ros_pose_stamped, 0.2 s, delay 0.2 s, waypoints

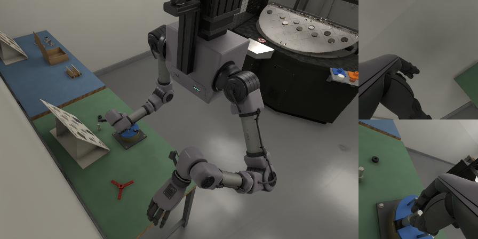R 248 -380 135, -2 -1 -100, -71 -70 2, 6, tips 15 34 124, 21 54 126, 5 56 126, -12 43 56, -28 40 51. L 441 270 409, 0 0 -100, -100 0 0, 96, tips 15 12 123, 26 -105 124, 5 -106 125, -16 -106 122, -40 -102 103. Base. Camera 650 517 1193, -50 -48 -72, -73 68 5
right_pose: {position: {x: 0.2483, y: -0.3799, z: 0.1355}, orientation: {x: 0.923, y: -0.385, z: -0.008, w: 0.009}}
right_gripper: {position: 0.0060}
right_thumb: {thumb_x: 0.0145, thumb_y: 0.0341, thumb_z: 0.1241}
right_index: {index_x: 0.0210, index_y: 0.0540, index_z: 0.1257}
right_middle: {middle_x: 0.0050, middle_y: 0.0561, middle_z: 0.1256}
right_ring: {ring_x: -0.0117, ring_y: 0.0425, ring_z: 0.0560}
right_little: {little_x: -0.0278, little_y: 0.0402, little_z: 0.0505}
left_pose: {position: {x: 0.4405, y: 0.2697, z: 0.4094}, orientation: {x: 0.707, y: -0.707, z: 0.000, w: 0.000}}
left_gripper: {position: 0.0960}
left_thumb: {thumb_x: 0.0150, thumb_y: 0.0120, thumb_z: 0.1231}
left_index: {index_x: 0.0259, index_y: -0.1054, index_z: 0.1244}
left_middle: {middle_x: 0.0050, middle_y: -0.1062, middle_z: 0.1253}
left_ring: {ring_x: -0.0161, ring_y: -0.1063, ring_z: 0.1217}
left_little: {little_x: -0.0397, little_y: -0.1020, little_z: 0.1032}
base: {forward: 0.0000, left: 0.0000, turn_left: 0.000}

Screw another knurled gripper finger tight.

right_pose: {position: {x: 0.2481, y: -0.3788, z: 0.1354}, orientation: {x: 0.997, y: -0.074, z: -0.002, w: 0.007}}
right_gripper: {position: 0.0144}
right_thumb: {thumb_x: 0.0145, thumb_y: 0.0289, thumb_z: 0.1243}
right_index: {index_x: 0.0211, index_y: 0.0591, index_z: 0.1258}
right_middle: {middle_x: 0.0050, middle_y: 0.0615, middle_z: 0.1258}
right_ring: {ring_x: -0.0115, ring_y: 0.0417, ring_z: 0.0558}
right_little: {little_x: -0.0272, little_y: 0.0388, little_z: 0.0522}
left_pose: {position: {x: 0.4412, y: 0.2692, z: 0.4093}, orientation: {x: 0.707, y: -0.707, z: 0.000, w: 0.000}}
base: {forward: -0.0001, left: -0.0001, turn_left: 0.000}
